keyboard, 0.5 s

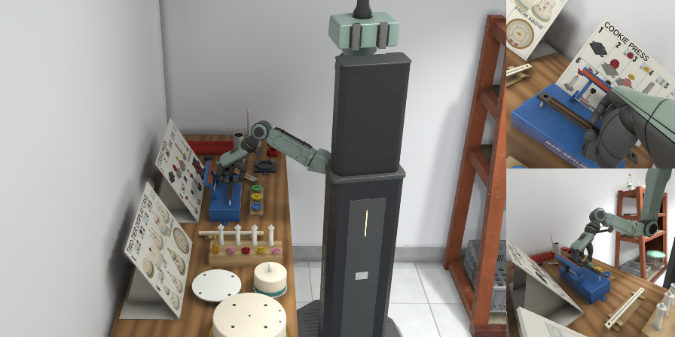R -88 1292 2253, 0 100 0, -100 0 1, 2, tips 22 41 128, 24 71 131, 8 54 76, -14 52 68. Base. Camera 1388, 0 48 88, 100 0 0

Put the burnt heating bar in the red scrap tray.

> d6 r22 w48 e9 j8 x2
